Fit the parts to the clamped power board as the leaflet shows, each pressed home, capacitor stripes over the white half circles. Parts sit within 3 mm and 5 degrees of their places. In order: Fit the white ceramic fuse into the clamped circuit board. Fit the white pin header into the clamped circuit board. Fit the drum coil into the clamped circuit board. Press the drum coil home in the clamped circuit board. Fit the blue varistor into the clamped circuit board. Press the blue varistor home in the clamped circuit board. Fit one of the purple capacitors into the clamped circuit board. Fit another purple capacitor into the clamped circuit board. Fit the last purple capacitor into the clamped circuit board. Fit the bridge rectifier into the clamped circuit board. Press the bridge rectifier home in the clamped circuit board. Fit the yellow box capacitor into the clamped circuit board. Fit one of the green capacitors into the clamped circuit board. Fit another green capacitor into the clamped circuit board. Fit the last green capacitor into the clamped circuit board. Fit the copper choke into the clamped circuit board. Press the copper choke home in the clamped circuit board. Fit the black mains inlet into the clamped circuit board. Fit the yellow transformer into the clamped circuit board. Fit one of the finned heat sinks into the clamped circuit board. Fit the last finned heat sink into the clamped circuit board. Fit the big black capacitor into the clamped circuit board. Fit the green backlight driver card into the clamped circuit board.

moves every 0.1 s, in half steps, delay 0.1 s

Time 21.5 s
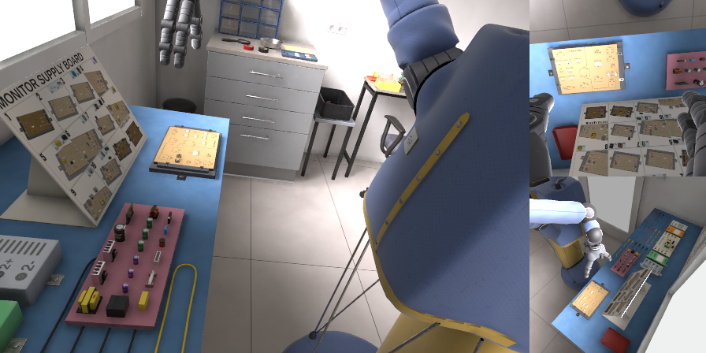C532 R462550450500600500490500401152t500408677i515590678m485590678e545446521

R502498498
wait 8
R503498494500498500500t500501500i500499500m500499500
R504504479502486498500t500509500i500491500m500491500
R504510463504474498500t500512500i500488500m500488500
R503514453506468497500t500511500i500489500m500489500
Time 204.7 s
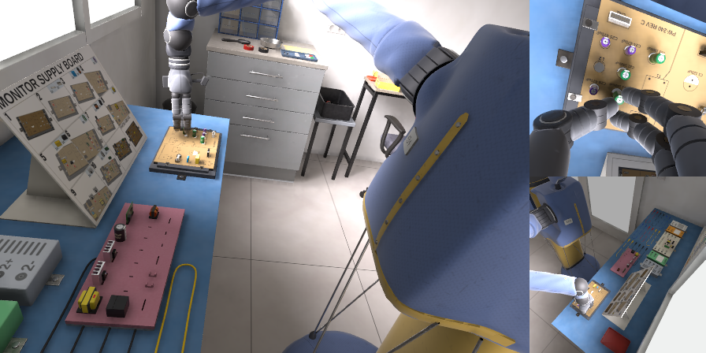C532 R453619493509599489525487404000t500490675i515513679m485501674e536503554

hold
R504498498
R504494498i500477489
R504494500
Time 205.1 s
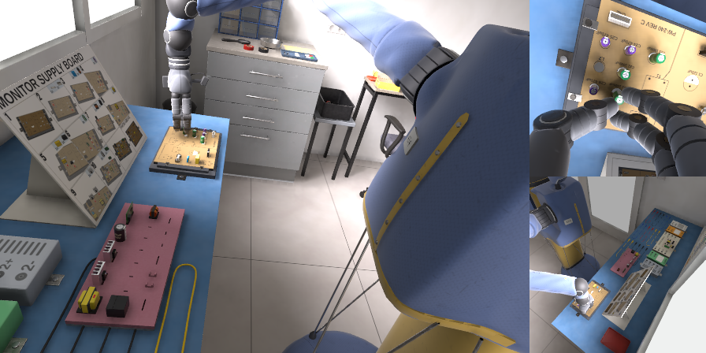C532 R453619493509599489525487404000t500489675i515513679m485501674e535503554

R502494500498500502500
hold
hold
R502500498
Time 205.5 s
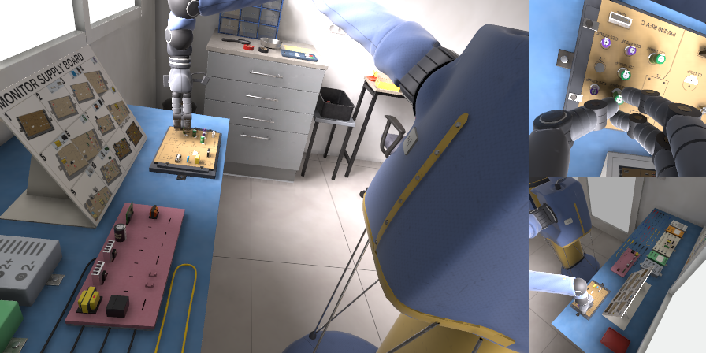C532 R453619493508599488525486404000t500489675i515513679m485501674e537504555

hold
R502500498
R502500498
hold
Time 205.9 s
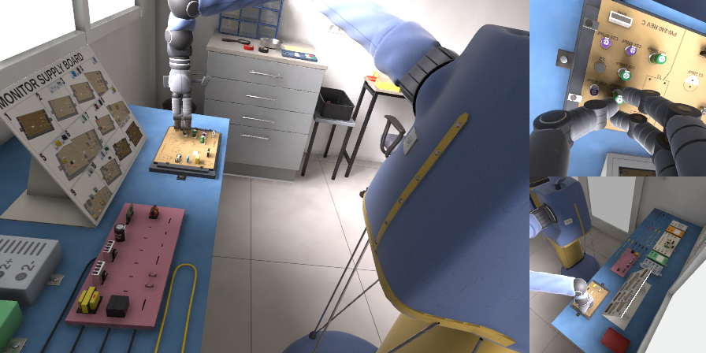C532 R453620493508599488525486404000t500489675i515513679m485501674e537504555

hold
hold
R502500498502500500500e493496495
R502502496504500500500t500514493i500476488
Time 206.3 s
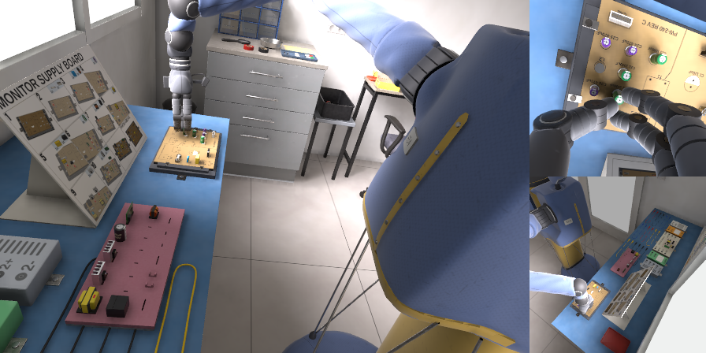C532 R453620493508599488525487404000t500489675i515513679m485501674e537504555

R502504496
R502510498
R502512500
R502514500
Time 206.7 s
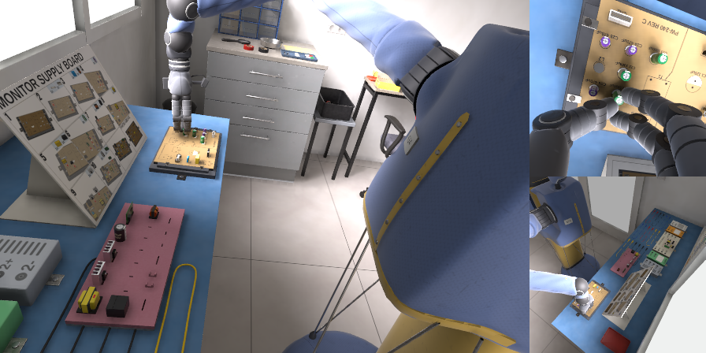C532 R453621493509599490525488404000t500489675i515513678m485501674e535503554

hold
Rt500517492i500481493
R504506498
R504500498
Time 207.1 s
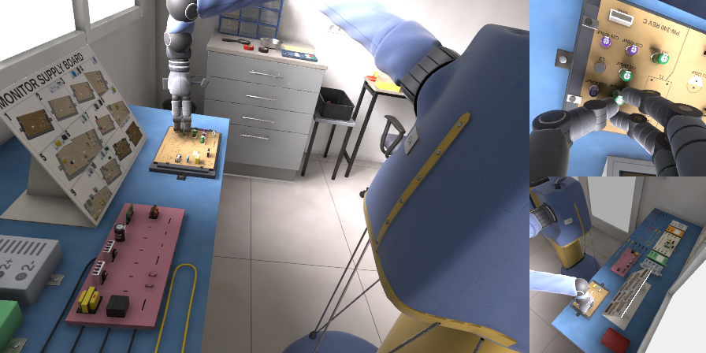C532 R453621493509599490525488404000t500490675i515513678m485501674e535503554

R502496498
R502492498
hold
hold
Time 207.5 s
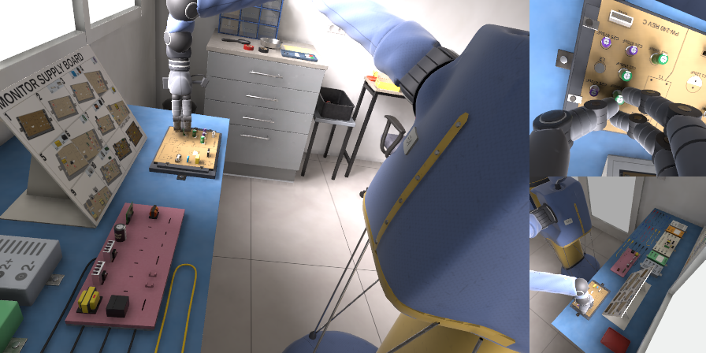C532 R453620493509599490525488404000t500490675i515514679m485501674e535503554

R504494496t500513494i500484494m500496498
R503496494t500505498i500495498m500499499
Rt500499500i500501500m500501500
R503492494t500500499
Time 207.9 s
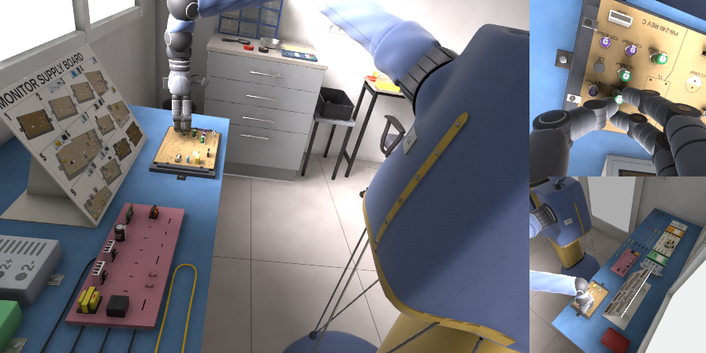C532 R453620493509599490525488404000t500488676i515514679m485501674e535503554

R503474494500496500500t500500499i500502500m500502500
R503456490500492500500t500499499i500503500m500503500
R504448463500476500500t500494500i500508500m500512502e488470481
R507454433500458502500t500490501i500508499m500516503e470464465
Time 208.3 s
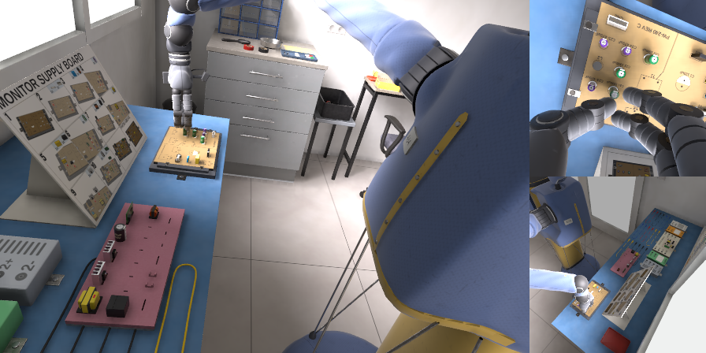C532 R453614491509599490530488405001t500486675i515516679m485503674e536501554

R504468409500444502500t500491501m500516503e457464454
R507482397498434502500m500511503e448470447
R507492397498430502500i500501500m500506502e448472445
R510496402498428502500m500503501e448476443
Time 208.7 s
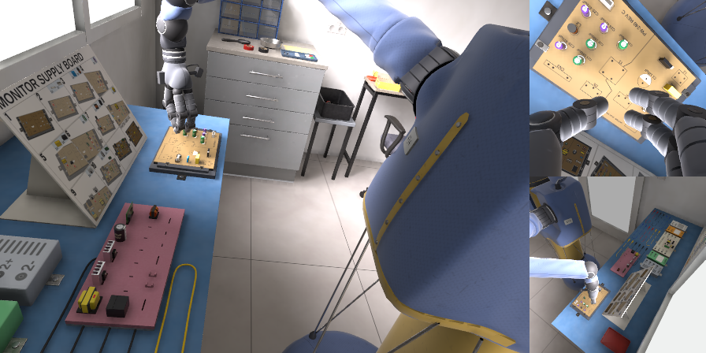C532 R455609472510599494568489427023t500477676i515523678m485520677e528493545

R510496404496426502500t500499500m500502500e449478441
R508496407496426502500e454480443
R508496409496426504500m500501500e455480440
R508498411496428504500e457480440
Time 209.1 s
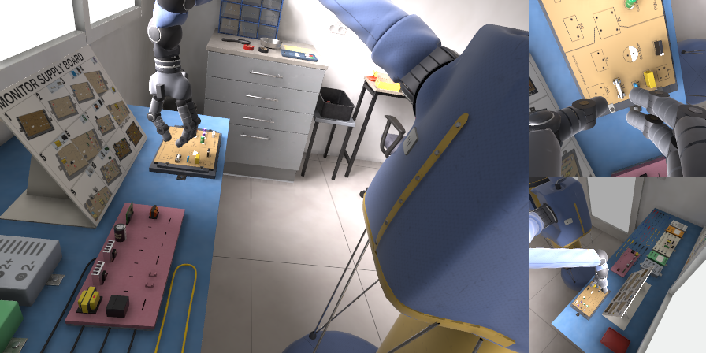C532 R456609452510599499596490474025t500476676i515523678m485523678e517486531

R508496411496428502500e459480438
R509496413498428502500e461482436
R508498411498428504500e463482434
R508498409496426504500e464482429
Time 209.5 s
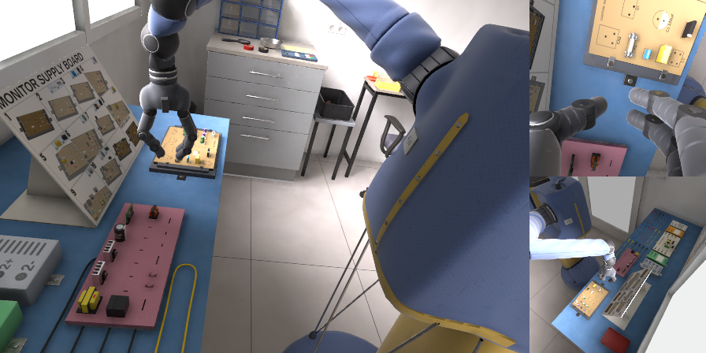C532 R458609433508600503596492528025t500476676i515523678m485523678e508481516

R508496405496426504500e466482427
R510496402496428504500e468484425
R509500400496432502500e468488425
R510504404498438502500e470492427
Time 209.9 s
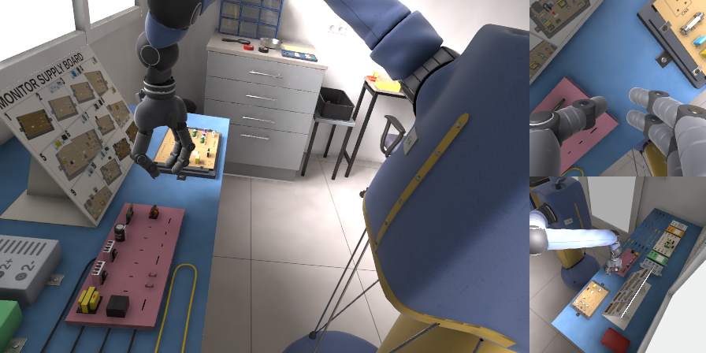C532 R459609413503600504566495575025t500476676i515523678m485523678e500476499

R509512417498448502500e471500435
R507516433498460502500e475506450
R505522455498474502500e479516470
R503524475498484502500e484518486
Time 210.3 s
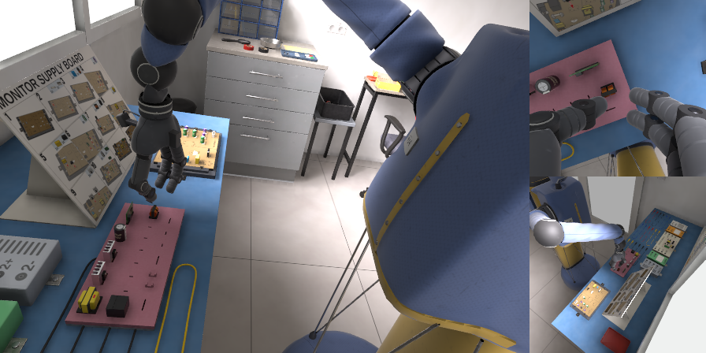C532 R460612397501600505536496593025t500476676i515523678m485523678e494474484

R503514490498492500500e492512497
hold
R502500498
hold
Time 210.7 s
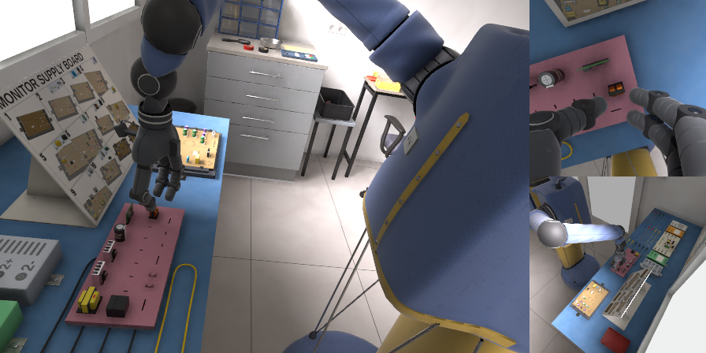C532 R460615395500600504531496595025t500476676i515523678m485523678e492476481

hold
hold
R502502498
R502510498500502502500
R502516498
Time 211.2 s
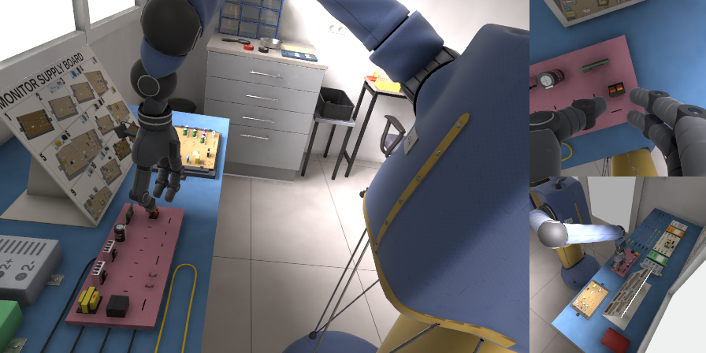C532 R460616395500600504531497595025t500476676i515523678m485523678e492476481

R504520498
R502520498
R502518498
R502514498
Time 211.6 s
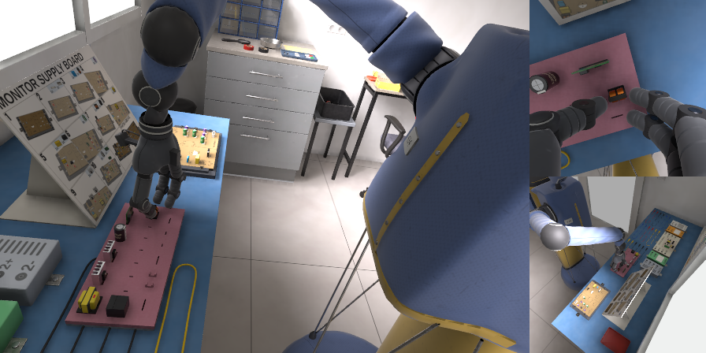C532 R460621395500600504532497595025t500476676i515523678m485523678e490479481

R502510498
hold
hold
Rt500503500i500495500m500496500
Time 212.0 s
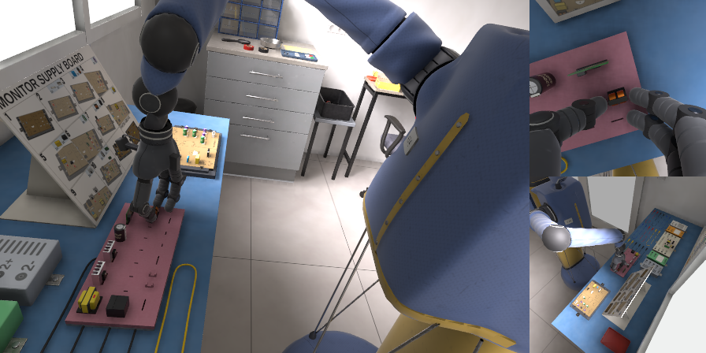C532 R460623395500600504532497595025t500476676i515523678m485523678e489481481

Rt500504500
Ri500495500m500495500
Rt500504500i500498500m500495500
Rt500499500i500500499m500495500
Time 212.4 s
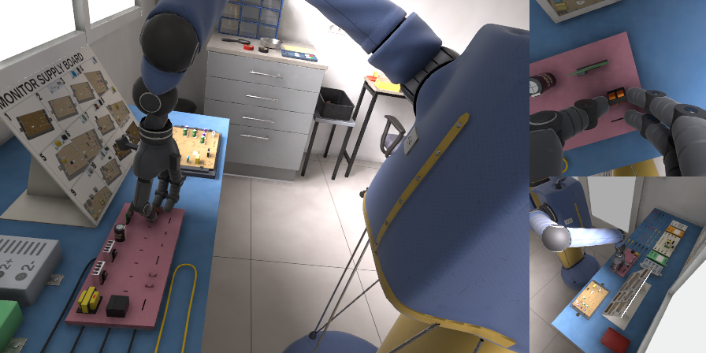C532 R460623395500600504532497595018t500478676i515520679m485519678e489481481

Rm500495500
Rm500495500
Rm500495500
Rm500495500
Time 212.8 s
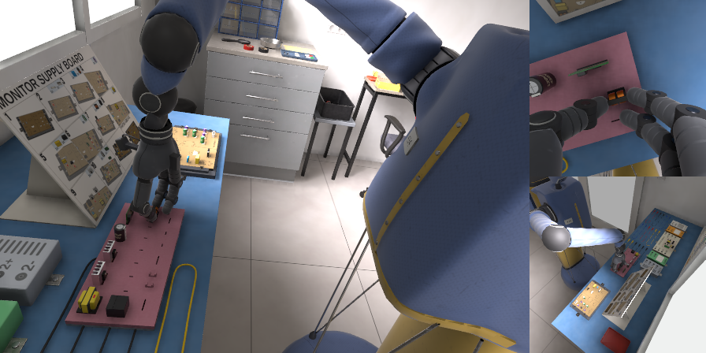C532 R460623395499600504532497595017t500477677i515520678m485513678e489481481

Rm500495500
Rt500502500i500499500m500499500
Rt500508498i500495499m500496498
Rt500513495i500490497m500493496
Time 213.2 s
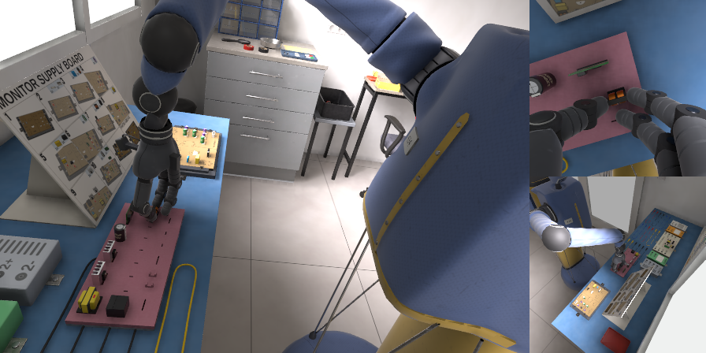C532 R460623395499600503532497595014t500478677i515520678m485509678e489481481

Rt500513495i500489496m500492496
Ri500487496m500493497
hold
Rt500509497m500498500
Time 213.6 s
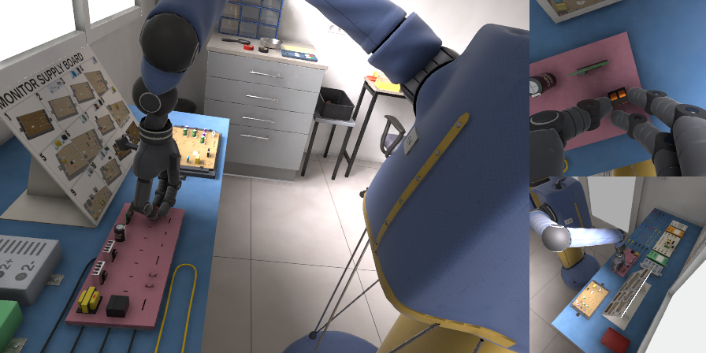C532 R460623395499600503532497595006t500482675i515521678m485501674e489481481

R502494498i500486495
R502492498
R502486498
R502482498
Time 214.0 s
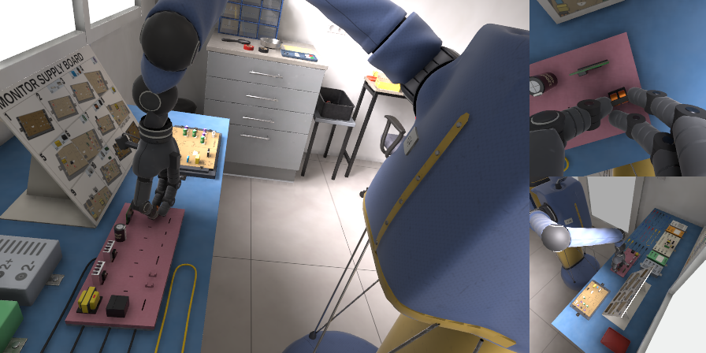C532 R460622395499600503532497595005t500482675i515521678m485499674e489481481

R502478500
R504478500
R502484498t500509497i500485495
hold
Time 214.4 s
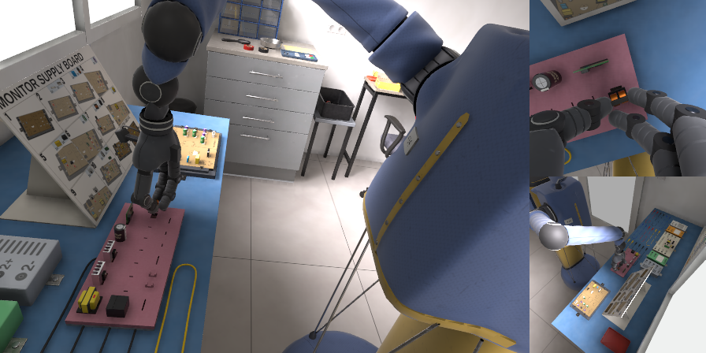C532 R461618395499600503532497595005t500482675i515521678m485499674e491479482

hold
hold
R502474500e510484503
R505454506e521470512
